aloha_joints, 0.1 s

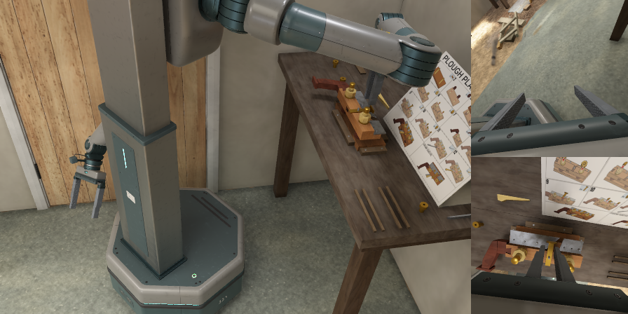R joints 76 70 -92 113 -101 78 78, 500 -430 931, 0 0 -100, -56 -83 0, 24. L joints -5 -6 127 36 127 42 101, -256 251 392, -56 -31 -77, -17 95 -26, 128. Torso joints 794. Base. Camera -753 -1030 1845, 53 51 -67, 71 -70 3
[-0.080, -0.099, 2.221, 0.637, 2.224, 0.730, 1.755, 1.00, 1.327, 1.229, -1.606, 1.973, -1.757, 1.360, 1.364, 0.19, 0.794, 0.000, 0.000, 0.000]

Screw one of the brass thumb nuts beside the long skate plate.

[-0.079, -0.100, 2.221, 0.639, 2.224, 0.731, 1.755, 1.00, 1.365, 1.129, -1.586, 1.884, -1.720, 1.406, 1.062, 0.30, 0.794, 0.000, 0.000, 0.000]
